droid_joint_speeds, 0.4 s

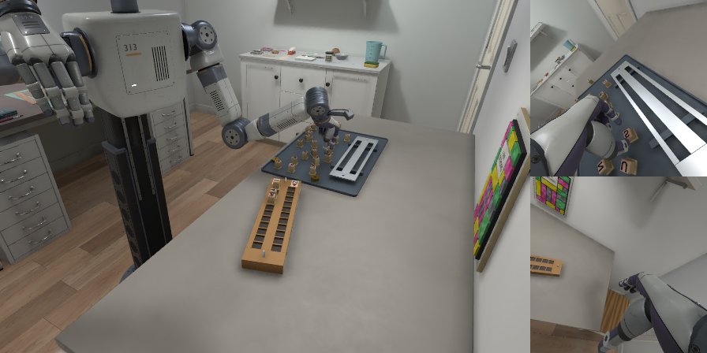R joints 99 74 -63 120 -97 93 -137, 469 -328 1261, 0 0 -100, 100 0 0, 96, tips 15 -12 123, 21 106 124, 4 106 125, -13 107 122, -28 104 102. L joints 21 6 18 101 -40 -110 62, 471 466 921, 0 0 -100, 17 -99 0, 16, tips 15 -26 125, 15 -69 125, 6 -44 74, -10 -40 66, -22 -39 59. Torso joints 771. Base. Camera 1046 -487 1434, -59 63 -50, 73 69 1

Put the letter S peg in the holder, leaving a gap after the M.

[0.00, 0.00, 0.00, 0.00, 0.00, 0.00, 0.00, 0.00, 0.000, 0.000, 0.000, 0.000, 0.000, 0.000, 0.000, 0.000, 0.000, 0.000, 0.000, 0.000, 0.000, 0.000, 0.000, -0.04, -0.02, 0.01, -0.06, 0.01, 0.09, 0.06, 0.84, 0.000, 0.000, 0.000, 0.000, 0.000, 0.000, 0.000, 0.000, 0.000, 0.000, 0.000, 0.000, 0.000, 0.000, 0.000, 0.000, 0.000, 0.000, 0.000]
